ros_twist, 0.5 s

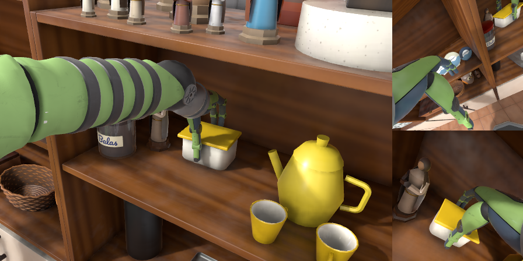R 744 -386 53, 33 -1 -94, 94 8 33, 93, tips 15 -10 146, 23 98 144, 6 99 144. L 441 -6 123, 0 0 -100, -100 0 0, 118, tips 15 27 141, 23 -110 144, 6 -110 144. Camera 165 -686 408, 77 44 -46, 52 -85 6

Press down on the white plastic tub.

right_twist: {linear: {x: 0.000, y: -0.001, z: -0.013}, angular: {x: 0.00, y: 0.00, z: 0.00}}
right_gripper: {position: 0.072}
right_thumb: {thumb_x: -0.001, thumb_y: -0.002, thumb_z: -0.002}
right_index: {index_x: 0.001, index_y: -0.003, index_z: -0.003}
right_middle: {middle_x: 0.000, middle_y: -0.002, middle_z: -0.002}
left_twist: {linear: {x: -0.001, y: 0.000, z: 0.000}, angular: {x: 0.00, y: 0.00, z: 0.00}}
left_gripper: {position: 0.118}
left_thumb: {thumb_x: 0.000, thumb_y: 0.000, thumb_z: 0.000}
left_index: {index_x: 0.000, index_y: 0.000, index_z: 0.000}
left_middle: {middle_x: 0.000, middle_y: 0.000, middle_z: 0.000}
